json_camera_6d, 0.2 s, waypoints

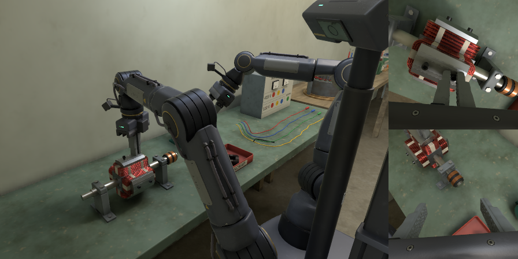R 33 -50 970, -62 76 21, -18 -40 90, 80. L -189 69 897, -1 91 41, 40 -37 84, 8. Base. Camera 599, 1 -91 -41
{"right": {"position": [0.033, -0.050, 0.970], "rotation": [-0.767, -0.514, -0.384, -0.180, -0.401, 0.898], "gripper": 0.080}, "left": {"position": [-0.189, 0.069, 0.897], "rotation": [-0.915, -0.172, 0.364, 0.402, -0.371, 0.837], "gripper": 0.008}, "base": [0.000, 0.000, 0.000]}

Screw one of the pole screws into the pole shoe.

{"right": {"position": [0.033, -0.050, 0.970], "rotation": [-0.767, -0.514, -0.384, -0.180, -0.401, 0.898], "gripper": 0.080}, "left": {"position": [-0.189, 0.069, 0.896], "rotation": [-0.752, -0.275, 0.599, 0.659, -0.302, 0.689], "gripper": 0.017}, "base": [0.000, 0.000, 0.000]}
